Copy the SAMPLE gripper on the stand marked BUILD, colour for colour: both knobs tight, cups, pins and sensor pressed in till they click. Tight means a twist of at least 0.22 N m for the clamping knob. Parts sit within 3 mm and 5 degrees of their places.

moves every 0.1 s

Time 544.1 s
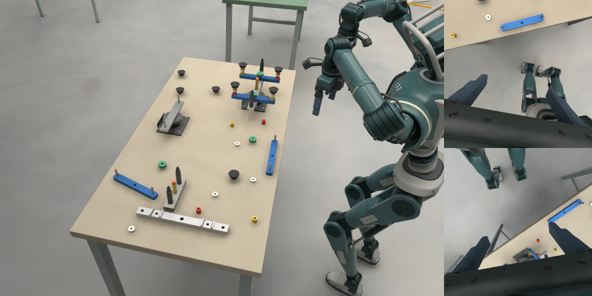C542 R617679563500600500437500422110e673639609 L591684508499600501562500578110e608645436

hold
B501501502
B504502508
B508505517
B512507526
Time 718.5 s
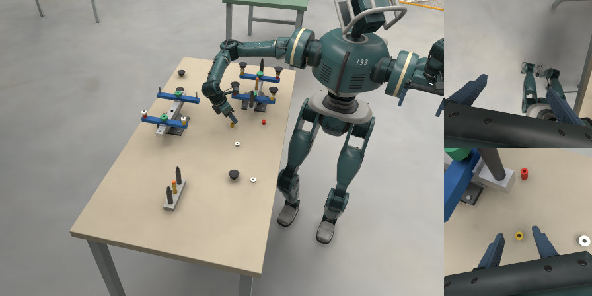C542 R516755584545587520541501409052e513701644 L671684503499600499413500548110e740643531

hold
R499499500500500500500e498490499
Re498489499
hold
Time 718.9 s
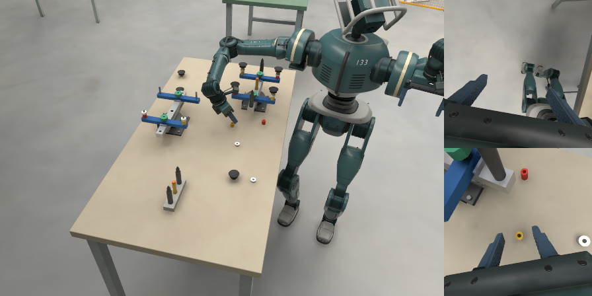C542 R516755583545587521541500409052e512697643 L671684503499600499413500548110e740643531

Re499493500
Re498490498
hold
Re499494500
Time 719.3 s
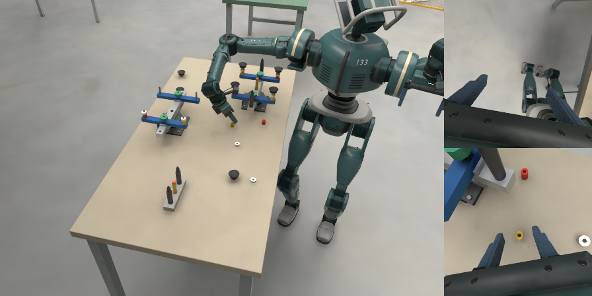C542 R516755584545587521541500409052e511694643 L671684503499600499413500548110e740643531

Re498492498
hold
R499500500e499493498 Le500500500
R499500501e498492498
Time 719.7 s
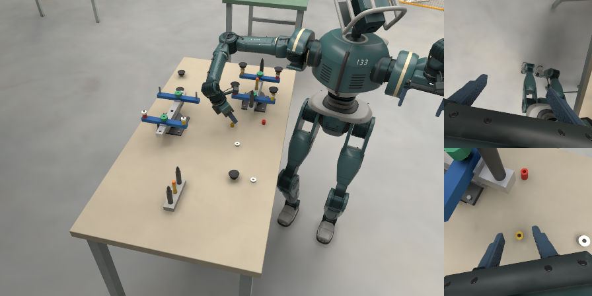C542 R516756584545587521540500409052e511691642 L671684503499600499413500548110e740643531

hold
hold
hold
R501507501500499500491
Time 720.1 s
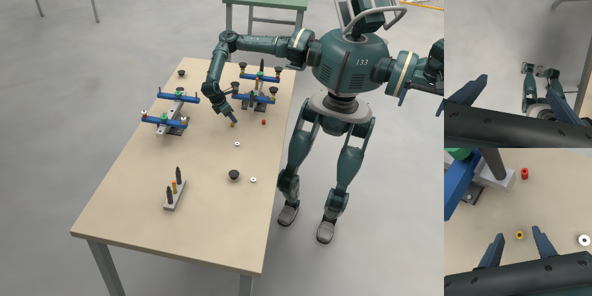C542 R516755584545587520540500409052e511690642 L671684503499600499413500548110e740643531

R502515501
R502520501500500500500
R501519501
R500516500
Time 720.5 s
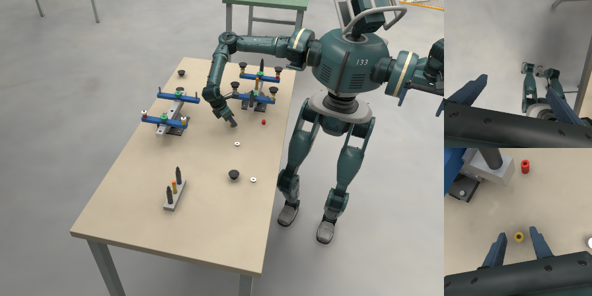C542 R516762584545587521541500409043e511691641 L671684503499600499413500548110e740643531

R500511500
R500506500
hold
hold
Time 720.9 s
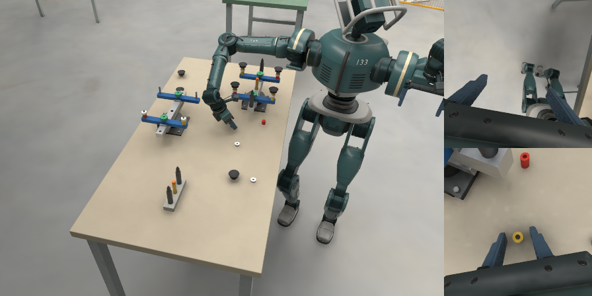C542 R516766584545587521541500409043e510692640 L671684503499600499413500548110e740643531

hold
R500500500500500500460
R500500500500500500460
R500500500500500500460
hold
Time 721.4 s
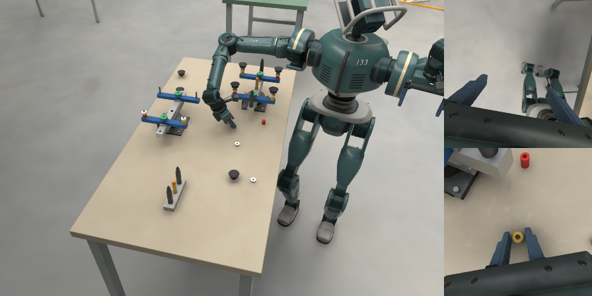C542 R516766584545587521541500409022e510692640 L671684503499600499413500548110e740643531

hold
hold
R498492501500502500500
R495479502500505500500
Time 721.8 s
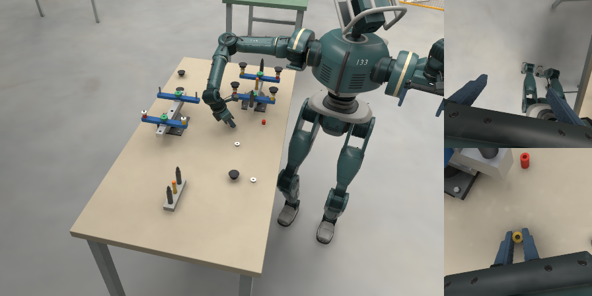C542 R516765584545587521541500409017e511692641 L671684503499600499413500548110e740643531

R490471504500509500500
R485472506500514500500
R480474508500518500500
R479474509500519500500
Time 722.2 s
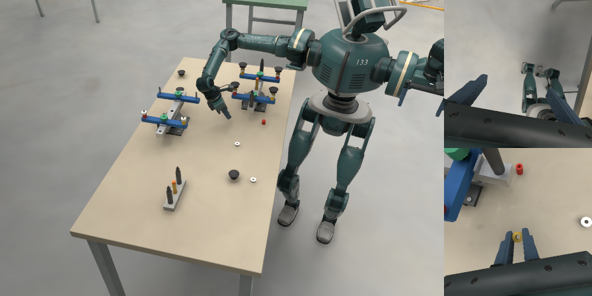C542 R510753587548587511522500402017e513689647 L671684503499600499413500548110e740643531

R478473508500519500500
R478474508500520500500
R478475508500520500500
R478475509500519500500
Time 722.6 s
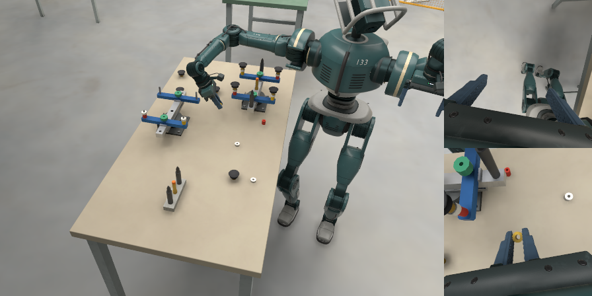C542 R501742590549587496493500400017e515688654 L671684503499600499413500548110e740643531

R478477509500519500500
R478478508500520500500
R477479508500520500500
R477479508500519500500
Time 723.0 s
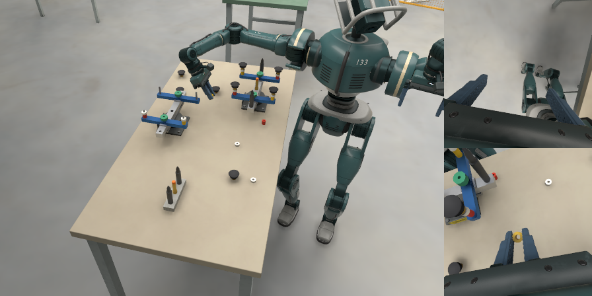C542 R491732594546587482465500406017e517687657 L671684503499600499413500548110e740643531

R477479508500519500500
R477481509500519500500
R477486509500520500500
R476492509500520501500
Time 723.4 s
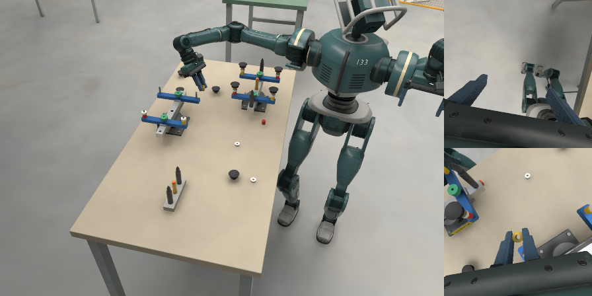C542 R483725597541587471443500418017e518686659 L671684503499600499413500548110e740643531

R476497509500519501500
R476499509500519500500e502503504
R476500509500520500500e501503503
R476500509500520500500e502502504
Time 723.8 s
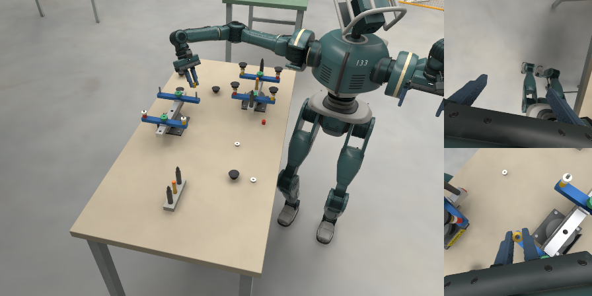C542 R471723601529587460419500441017e519687660 L671684503499600499412500548110e740643531

R476500510500519500500e502500503
R476501510500519501500e501500503
R476502510500520501500e501500503
R476502510500520500500e501500502
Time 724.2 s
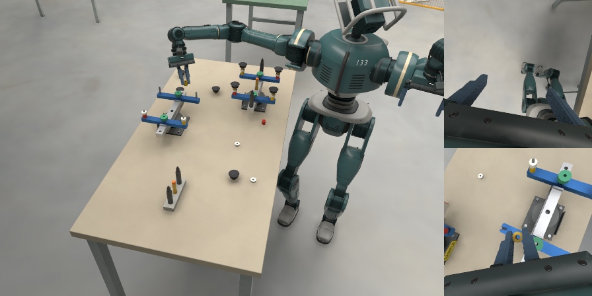C542 R461724606517587453406500466017e520687661 L671684503499600499413500548110e740643531

R475501510500519500500e500500501
R475501510500519501500e499500500
R476502510500520501500e500500501
R476502511500520500500e499500500
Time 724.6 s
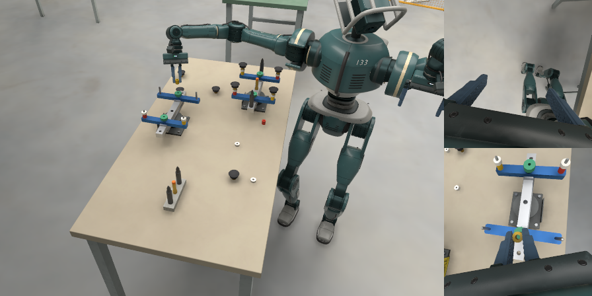C542 R451724610502587450400500494017e520687661 L671684503499600499413500548110e740643531

R475502512500519500500e498500497
R475501511500519500500
R476502511500520501500
R476502511500520501500
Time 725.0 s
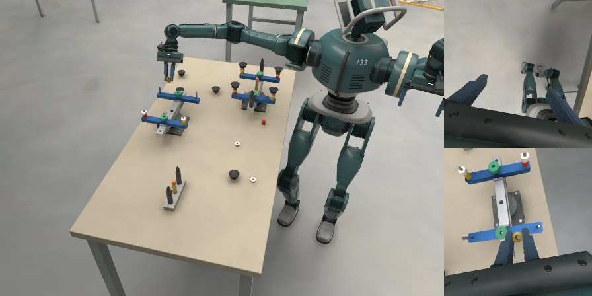C542 R442725614491587451402500519017e519687660 L671684503499600499413500548110e740643531

R478501511500518501500
R482501509500514500500
R488501506500509500500
hold
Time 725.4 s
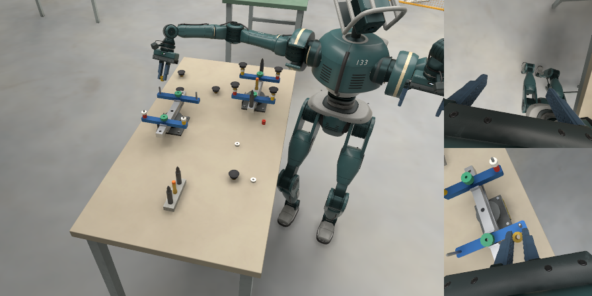C542 R433726619479586455410500543017e518687658 L671684503499600499413500548110e740643531

hold
R500500500
hold
R500500500500501500500
hold
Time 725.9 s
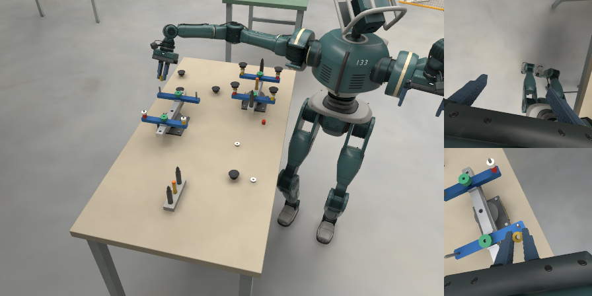C542 R432726619478586455410500544017e518687658 L671684503499600499413500548110e740643531

hold
R500500500
R498502496
R494505488
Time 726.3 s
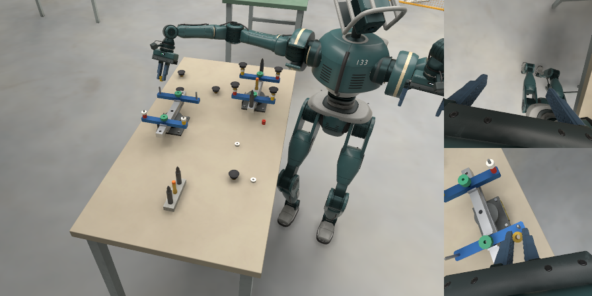C542 R432726618477586455410500544017e517687658 L671684503499600499413500548110e740643531

R492508484
R494508487
R497508494
R499508499
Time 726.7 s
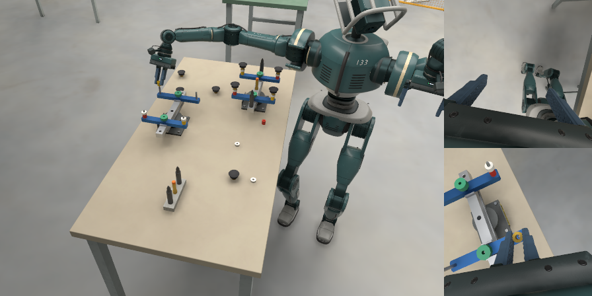C542 R430730613477586455410500544017e515687653 L671684503499600499413500548110e740643531

R499508500
R500509500
R500512500
R500516500
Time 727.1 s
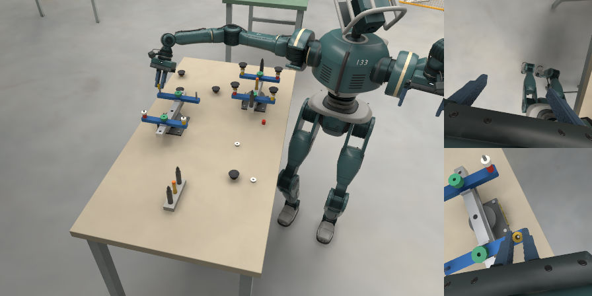C542 R430734613477586455410500544017e515687653 L671684503499600499413500548110e740643531

R500519500
R500520500
R500515500
R500508500
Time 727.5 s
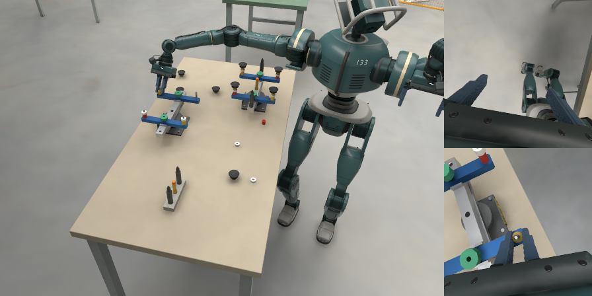C542 R429741613477586455410500544017e515688653 L671684503499600499413500548110e740643531

hold
hold
hold
R500503500501499499540
R500503500501499499540
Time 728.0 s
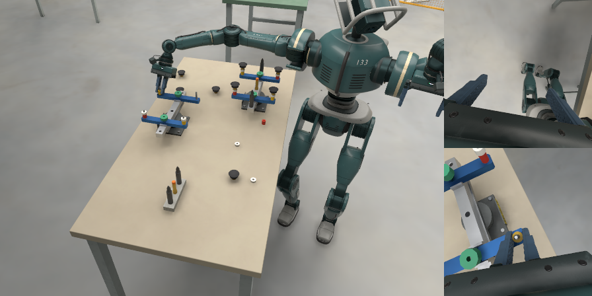C542 R429741613477586455410499544021e515688653 L671684503499600499413500548110e740643531

R501501500500500500540
R502501499500500500538
hold
hold
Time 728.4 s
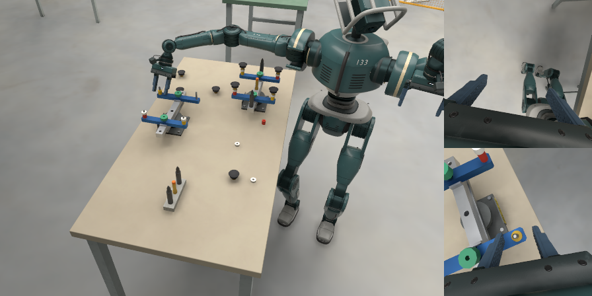C542 R429741614477586455410499544057e515688653 L671684503499600499413500548110e740643531

hold
R501502498
R502493496
R504476493500499500500
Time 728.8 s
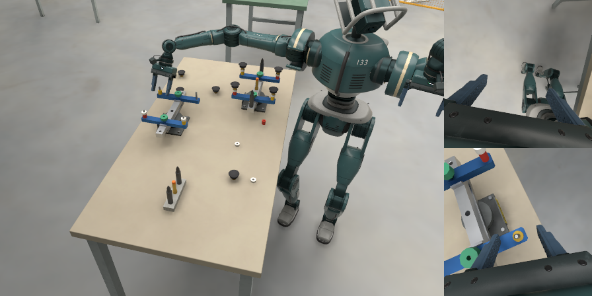C542 R430740613478586455410500544068e515688653 L671684503499600499412500548110e740643531

R509464487500497500500
R516462479500495500500
R523472469500493500500
R529485461500492500500
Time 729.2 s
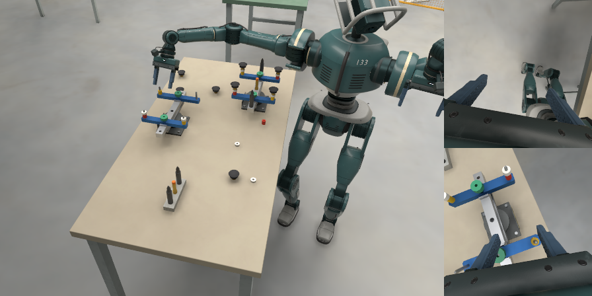C542 R435727606480586454408499539068e517687656 L671684503499600499412500548110e740643531

R532495456500491500500
R534498454500490500500
R535499454500489499500
R535500454500489499500
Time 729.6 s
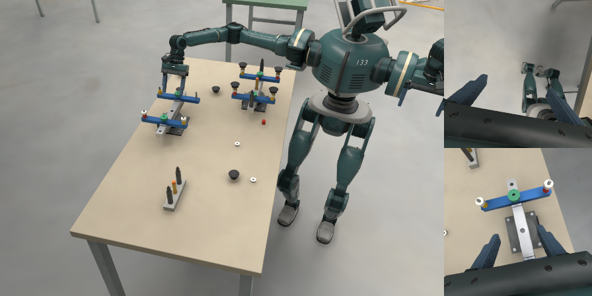C542 R450724585487587452403499524068e517687656 L671684503499600499413500548110e740643531

R534500454499490499500
R534499454499490500500
R535499455500490500500
R535499455500490500500
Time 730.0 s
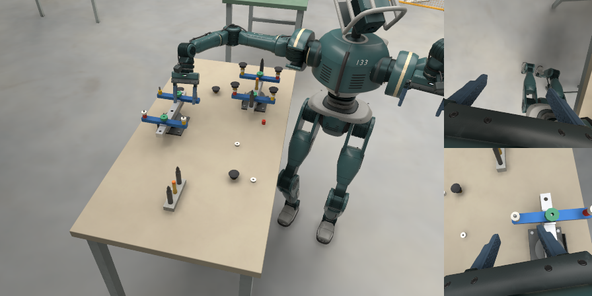C542 R465724566494587451400499510068e514687651 L671684503499600499413500548110e740643531

R534502455500490500500e491498479 Le500500500
R534506455500490499500e492497477
R533511456499490500500
R533520458500491500500
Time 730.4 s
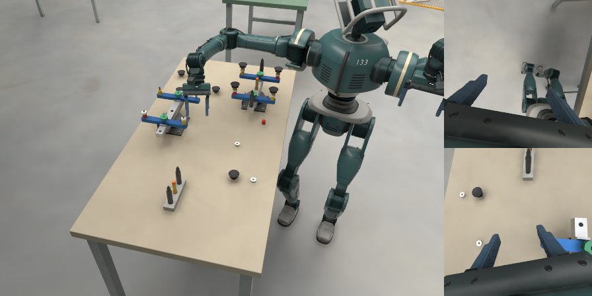C542 R477726549501587450400500497068e511686641 L671684503499600499413500548110e740643531

R532523459500491500500
R531523459500491499500
R531523459500491499500
R531523459500491500500e496504464
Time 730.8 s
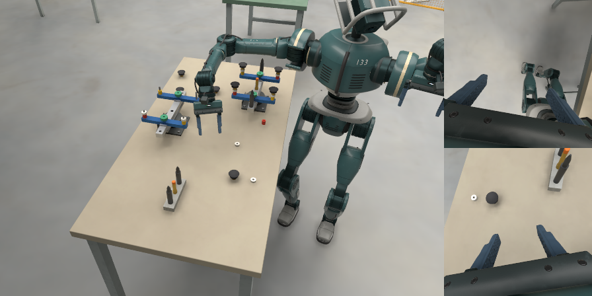C542 R492736529509587451402500482068e508689628 L671684503499600499413500548110e740643531

R532523459499491500500
R531522459499491500500
R531523460500491500500
R531523460500491500500
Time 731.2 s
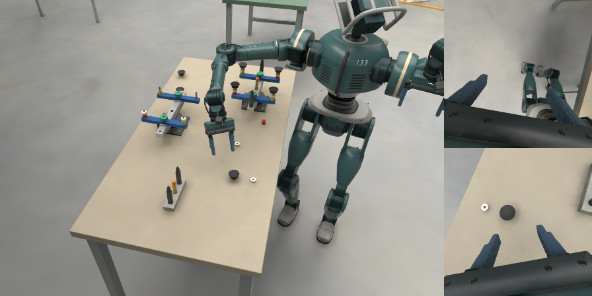C542 R506746512516587453405500469068e508692611 L671684503499600499413500548110e740643531

R528521463499492500500
R523516470499493500500
R515510481
R507504491500498501500
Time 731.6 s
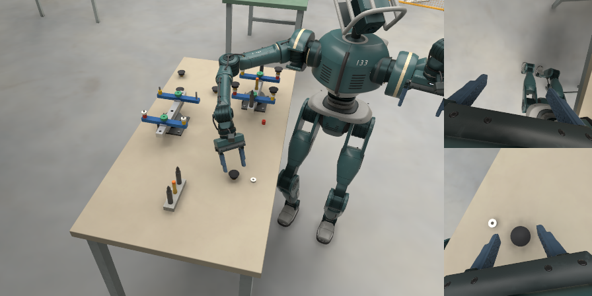C542 R515753499520587454408500460068e511696598 L671684503499600499413500548110e740643531

hold
R500500500500500500500
hold
R499504501
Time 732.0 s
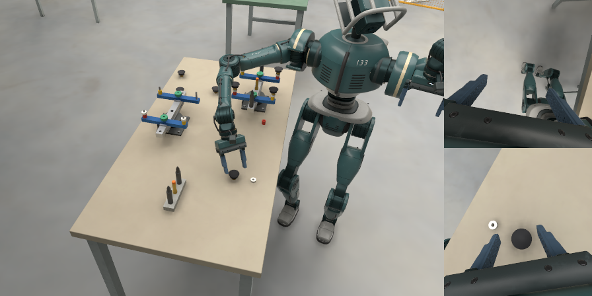C542 R516754498520587455409500459068e511696597 L671684503499600499413500548110e740643531

R497511502e500500501
R497518502
R498522501
R499521501
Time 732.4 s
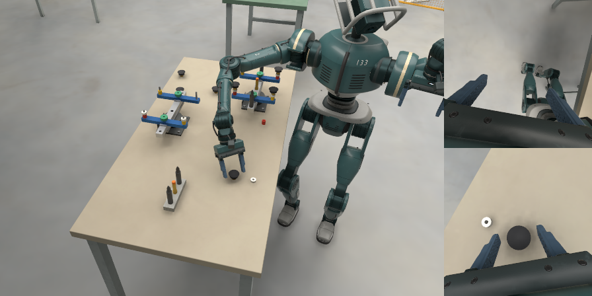C542 R515762499520587455409500459068e512698597 L671684503499600499413500548110e740643531

R500515501
R500509500
hold
R500501500
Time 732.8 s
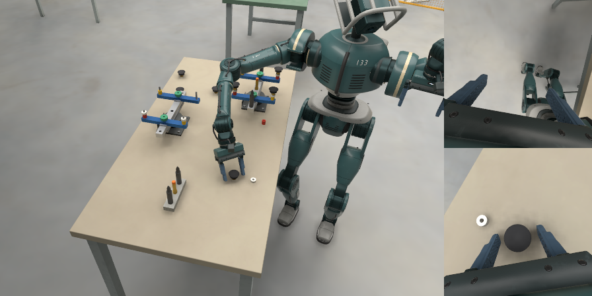C542 R515765499520587455409500459068e512700596 L671684503499600499413500548110e740643531

hold
hold
R500500500500500500460
hold
hold
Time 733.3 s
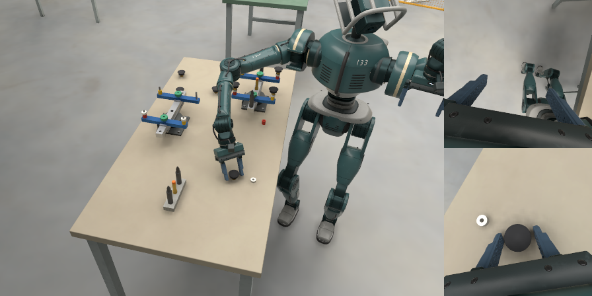C542 R515765499520587455409500459051e512700596 L671684503499600499413500548110e740643531

hold
hold
hold
R497493503
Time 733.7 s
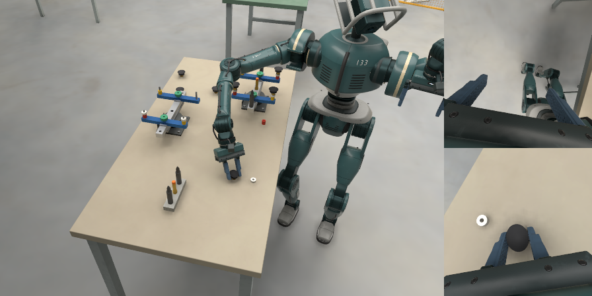C542 R515765499520587455409500459034e512700596 L671684503499600499413500548110e740643531

R492480509
R484470518
R475470529
R469473536500500500494
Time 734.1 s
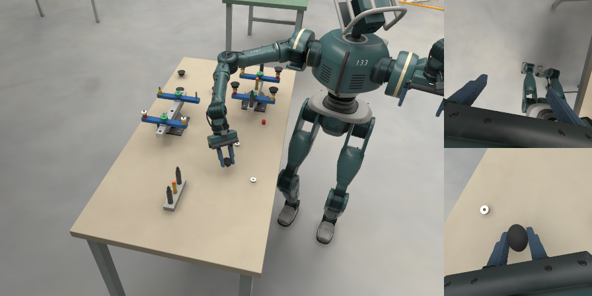C542 R507754509520587454409500460032e509696605 L671684503499600499413500548110e740643531

R467474538
R467474538e496488531
R468475538e498488530
R467475538e499489527
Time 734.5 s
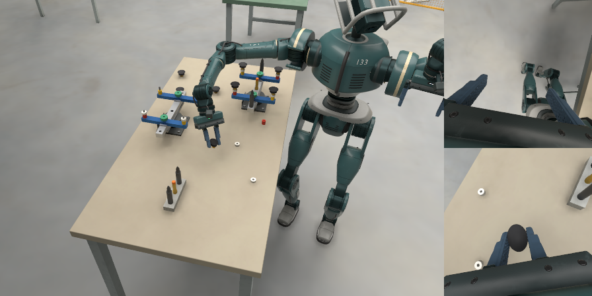C542 R493742525520587454409500459031e508692619 L671684503499600499413500548110e740643531

R467475538
R467474538
R467474538
R467474538
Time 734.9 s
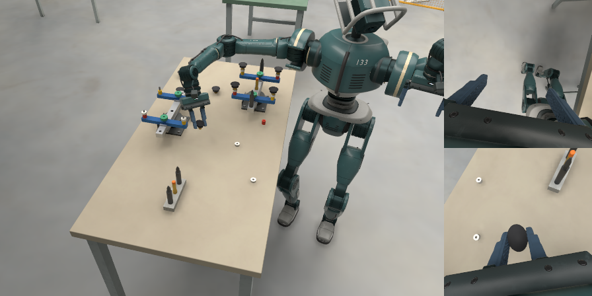C542 R479731541520586454409500459031e508689629 L671684503499600499413500548110e740643531

R467475538501500500500
R466480539
R465490541
R467499538
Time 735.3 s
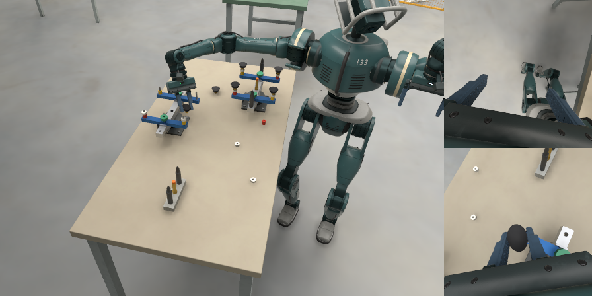C542 R465725558521587454409500459031e509687633 L671684503499600499413500548110e740643531

R473503531
R482503521
hold
hold
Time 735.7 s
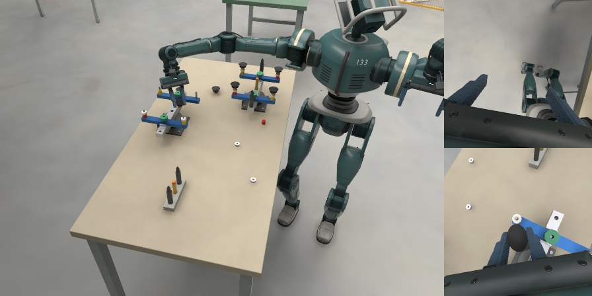C542 R459725566520587454409500459031e509687633 L671684503499600499413500548110e740643531

R500500500
hold
R502501495500500500490
R507503484
R510504478
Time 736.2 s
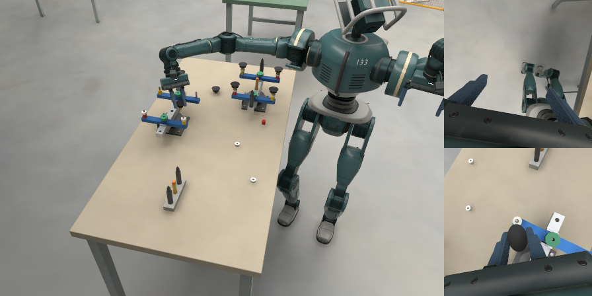C542 R459726564520587454409500459030e508687632 L671684503499600499413500548110e740643531

R509505480500500500490
R506504487500501500490e499498496 Le500500500
R503504492500500500490e500498498
R502505495500500500490e500500499
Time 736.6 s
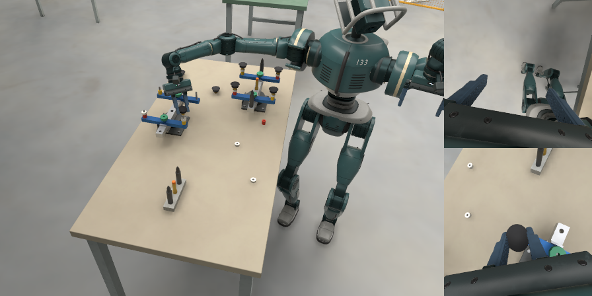C542 R463728557520587455409500459032e508687630 L671684503499600499413500548110e740643531

R501507497500500500490
R501508499500500500490
R500509501500500500490
R500511501500500500490
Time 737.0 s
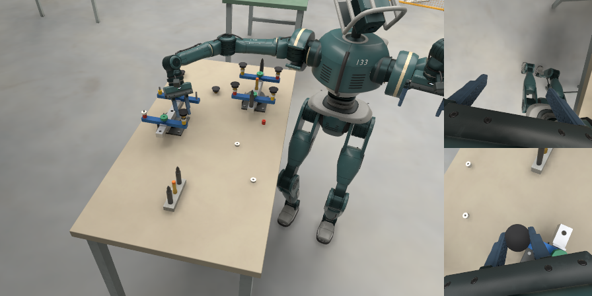C542 R463731556520587455409500460038e508688630 L671684503499600499413500548110e740643531

R500513500500500500490
R500512500500500500490
R500513500501500500490
hold
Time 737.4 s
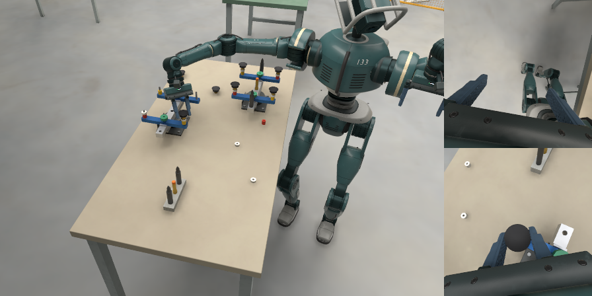C542 R463732556520586453408499460041e508689630 L672684503499600499413500548110e740643531

hold
R500504500
R500498500
R500497500
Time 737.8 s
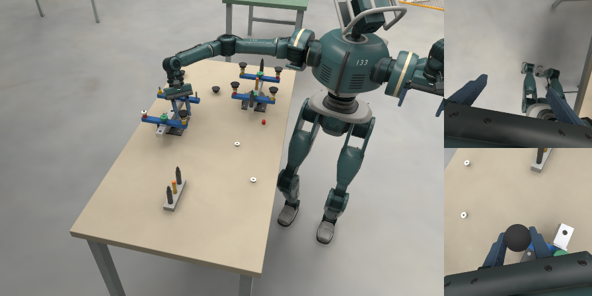C542 R463732556520587455409500460042e508689630 L671684503499600499412500548110e740643531

hold
hold
R500497500500500500522
hold
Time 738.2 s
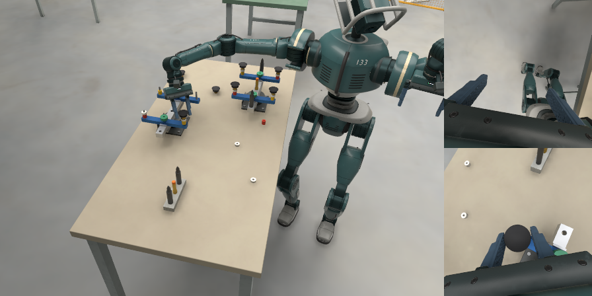C542 R463732556520587454408499460050e508688630 L671684503499600499413500548110e740643531

hold
hold
R500498500
R502486499500499500500
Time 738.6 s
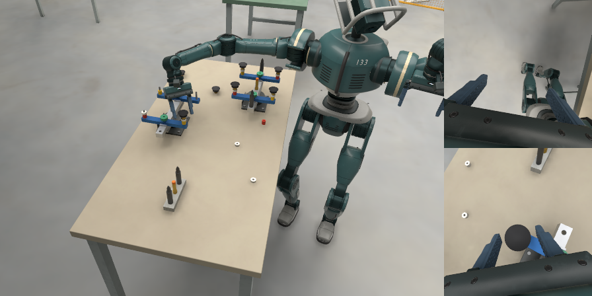C542 R463731556520587455409500460064e508688630 L671684503499600499413500548110e740643531

R505474496500498500500
R512475490501494500500
R520484484502489501500
R528496478503485501500
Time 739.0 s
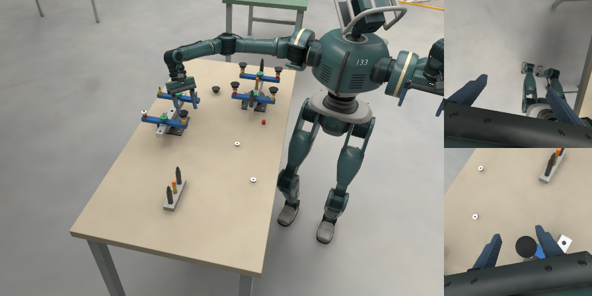C542 R468722552523588458412500452064e508686627 L671684503499600499413500548110e740643531

R532506474503483502500e499498483
R534515473503482502500e499500481
R534518473502482502500e500502482
R534520473502481502500
